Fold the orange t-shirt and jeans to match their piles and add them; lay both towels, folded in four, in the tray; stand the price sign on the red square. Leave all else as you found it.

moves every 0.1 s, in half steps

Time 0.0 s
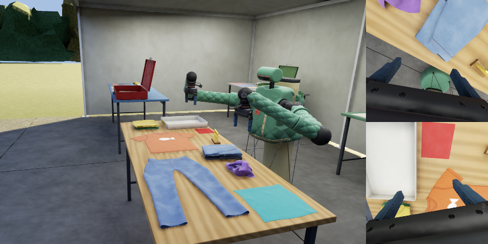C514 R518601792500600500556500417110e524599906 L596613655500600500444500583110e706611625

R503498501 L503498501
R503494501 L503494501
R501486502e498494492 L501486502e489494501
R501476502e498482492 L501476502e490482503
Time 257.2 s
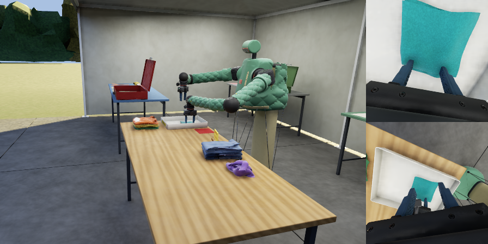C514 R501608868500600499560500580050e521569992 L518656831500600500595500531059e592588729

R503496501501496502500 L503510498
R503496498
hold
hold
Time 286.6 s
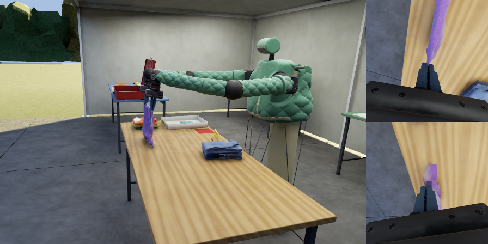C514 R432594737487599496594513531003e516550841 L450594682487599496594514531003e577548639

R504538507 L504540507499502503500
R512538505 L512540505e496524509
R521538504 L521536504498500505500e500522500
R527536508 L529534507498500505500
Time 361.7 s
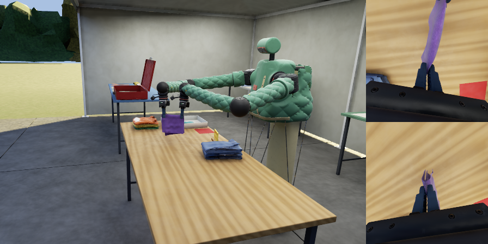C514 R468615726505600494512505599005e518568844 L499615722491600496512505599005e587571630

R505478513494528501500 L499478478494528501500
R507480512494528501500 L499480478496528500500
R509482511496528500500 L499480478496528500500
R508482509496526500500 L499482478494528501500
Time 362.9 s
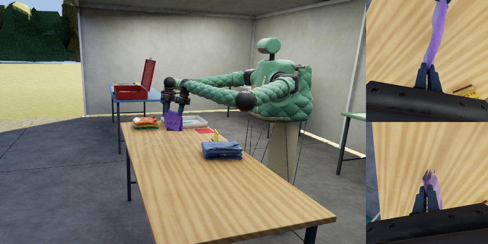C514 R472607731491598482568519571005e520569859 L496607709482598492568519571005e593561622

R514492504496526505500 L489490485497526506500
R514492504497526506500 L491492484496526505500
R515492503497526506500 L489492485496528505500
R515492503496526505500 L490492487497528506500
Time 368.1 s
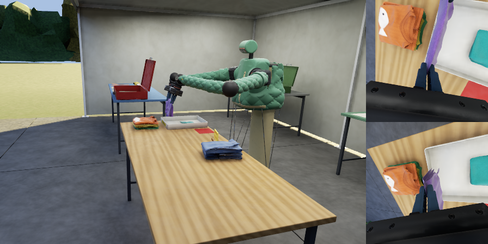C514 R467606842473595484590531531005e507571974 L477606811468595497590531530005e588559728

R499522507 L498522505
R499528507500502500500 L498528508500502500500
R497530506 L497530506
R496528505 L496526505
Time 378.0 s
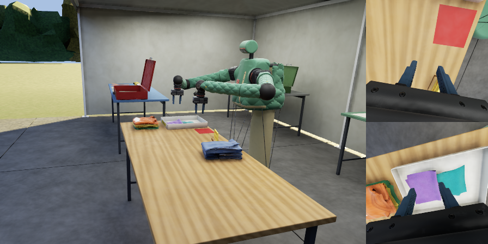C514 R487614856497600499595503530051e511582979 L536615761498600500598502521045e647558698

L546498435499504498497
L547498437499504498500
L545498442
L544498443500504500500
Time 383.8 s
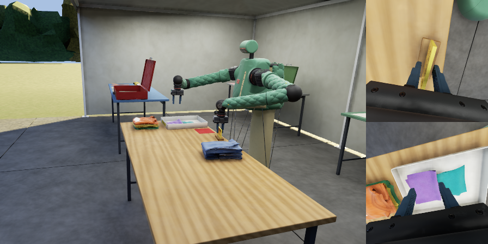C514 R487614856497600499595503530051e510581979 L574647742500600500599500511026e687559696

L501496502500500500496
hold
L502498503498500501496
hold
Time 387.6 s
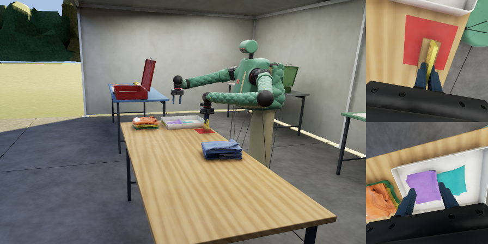C514 R487614856497600499595503530051e510581979 L551641787500600500596500527006e644570701

L481496543500494500500
L487496530
L492498518500496500500e473504509
L498512508e482508508
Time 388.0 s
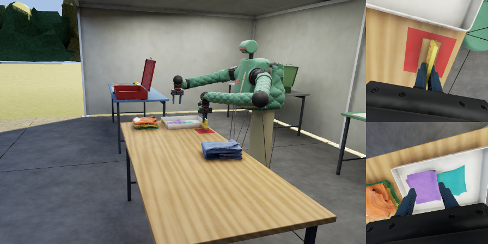C514 R487614856497600499595503530051e510581979 L548641792500600500595500530006e636572703

L500526504e490514506
L502530503
L501522502
L503512501
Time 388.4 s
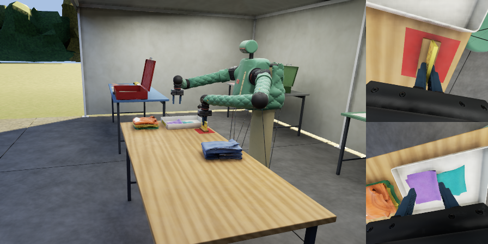C514 R487614856497600499595503530051e510581979 L548647792500600500595500530006e636574704

hold
L502496503
hold
L501496502500500500540
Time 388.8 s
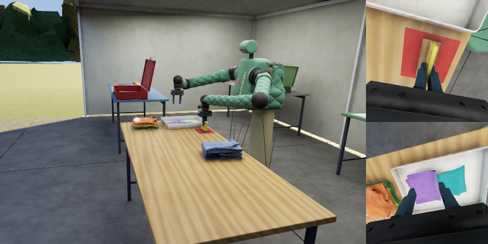C514 R487614856497600499595504530051e510581979 L548647793500600500595500530006e636574704

L501498502500500500540
L501498502498500501540
L501496502498500501536
hold
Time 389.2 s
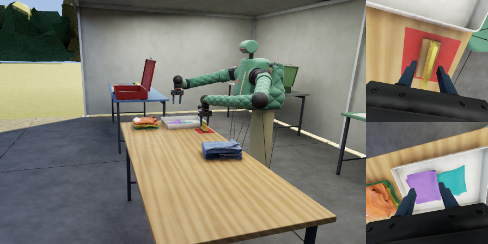C514 R487614856497600499595503530051e510581979 L548647792500600500595500530046e636574704

hold
hold
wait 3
L502478503500500500503
L502458503500500500506
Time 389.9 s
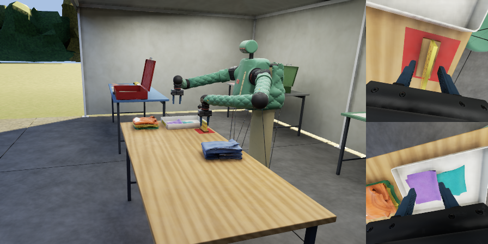C514 R487614856497600499595503530051e510581979 L548646792500600500595500530050e636574704

L501440502
L501424502500500500505
L501422502500498500500e490472499
L503426501500498500512e492470498
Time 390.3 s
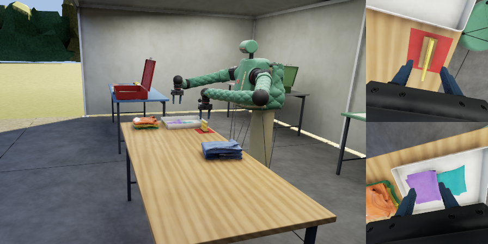C514 R487614856497600499595504530051e510581979 L548631792500600500595500531061e636568703

L502432492500492500500e500474496
L504434479500486500513e509478495
L508438461499484498500e524476489
L511440446500482500512e538470486
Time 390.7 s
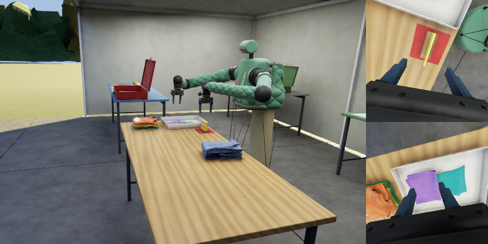C514 R487614856497600499595503530051e510581979 L549617787500600500592500539086e640561700

L513446438500482500500
L513448430500482500512
L512454431500484500500
L509460431500482500500
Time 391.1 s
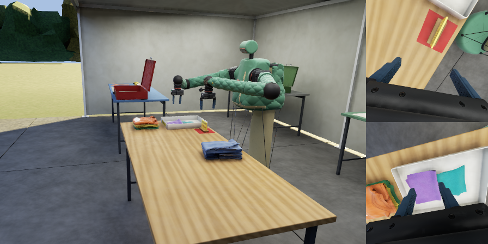C514 R487614856497600499595504530051e510582979 L551606772499600500586500551110e653556697

L508466433499480498500
L506468433499480498500
L503472432500480500500
L502474430498478501500e524486498
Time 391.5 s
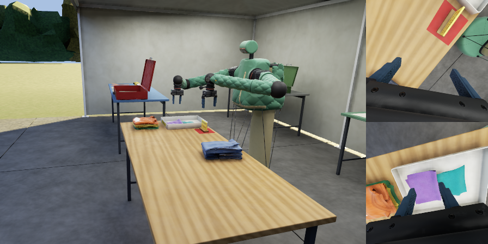C514 R487614856497600499595503530051e510582979 L552600756500600501577500563110e663553696

L503478436498480501500
L500482443498484501500
L500490456500488500500
L500492472500492500500
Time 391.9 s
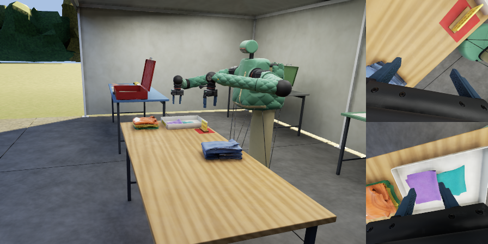C514 R487614856497600499595504530051e510581979 L552597743500600500569500573110e669551695

L500496488
hold
L501496502
hold
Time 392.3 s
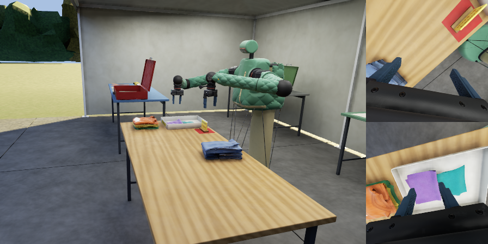C514 R487614856497600499595503530051e510581979 L552597741500600500568500574110e670551695

hold
hold
hold
hold
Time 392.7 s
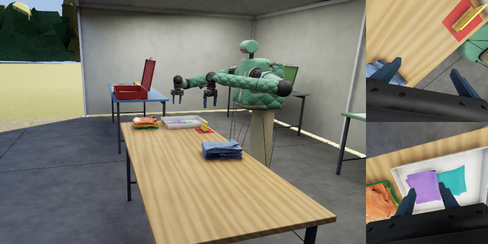C514 R487614856497600499595503530051e510581979 L552597741500600500568500574110e670551695

hold
hold
hold
hold
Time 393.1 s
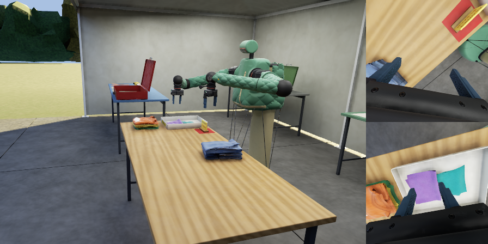C514 R487614856497600499595503530051e510581979 L552597741500600500568500574110e670551695

done
